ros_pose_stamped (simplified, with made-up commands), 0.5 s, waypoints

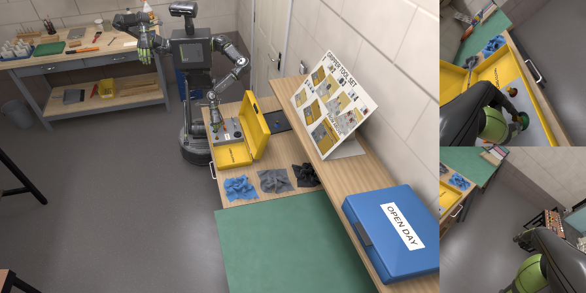R 406 -214 505, 0 0 -100, 100 0 0, 96, tips 15 -12 123, 21 106 124, 4 106 125, -13 107 122, -28 104 102. L 599 157 64, 0 0 -100, -96 -27 0, 2, tips 15 -34 124, 16 -56 126, 7 -45 63, -10 -43 56, -22 -42 51. Base. Camera 2005 266 1397, -68 -4 -73, 0 100 -6
right_pose: {position: {x: 0.4058, y: -0.2141, z: 0.5048}, orientation: {x: -0.707, y: -0.707, z: 0.000, w: 0.002}}
right_gripper: {position: 0.0960}
right_thumb: {thumb_x: 0.0150, thumb_y: -0.0120, thumb_z: 0.1231}
right_index: {index_x: 0.0211, index_y: 0.1056, index_z: 0.1242}
right_middle: {middle_x: 0.0040, middle_y: 0.1063, middle_z: 0.1253}
right_ring: {ring_x: -0.0125, ring_y: 0.1067, ring_z: 0.1216}
right_little: {little_x: -0.0281, little_y: 0.1044, little_z: 0.1022}
left_pose: {position: {x: 0.5990, y: 0.1571, z: 0.0640}, orientation: {x: -0.796, y: 0.605, z: -0.002, w: 0.001}}
left_gripper: {position: 0.0022}
left_thumb: {thumb_x: 0.0154, thumb_y: -0.0335, thumb_z: 0.1240}
left_index: {index_x: 0.0161, index_y: -0.0560, index_z: 0.1257}
left_middle: {middle_x: 0.0068, middle_y: -0.0453, middle_z: 0.0630}
left_ring: {ring_x: -0.0100, ring_y: -0.0427, ring_z: 0.0560}
left_little: {little_x: -0.0219, little_y: -0.0418, little_z: 0.0508}
base: {forward: 0.0000, left: 0.0000, turn_left: 0.000}

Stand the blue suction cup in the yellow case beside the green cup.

right_pose: {position: {x: 0.4063, y: -0.2138, z: 0.5047}, orientation: {x: -0.707, y: -0.707, z: 0.001, w: 0.002}}
left_pose: {position: {x: 0.5992, y: 0.1577, z: 0.0624}, orientation: {x: -0.797, y: 0.605, z: -0.001, w: 0.001}}
left_gripper: {position: 0.0196}
left_thumb: {thumb_x: 0.0154, thumb_y: -0.0231, thumb_z: 0.1240}
left_index: {index_x: 0.0152, index_y: -0.0708, index_z: 0.1251}
left_middle: {middle_x: 0.0063, middle_y: -0.0439, middle_z: 0.0701}
left_ring: {ring_x: -0.0099, ring_y: -0.0403, ring_z: 0.0621}
left_little: {little_x: -0.0215, little_y: -0.0396, little_z: 0.0544}
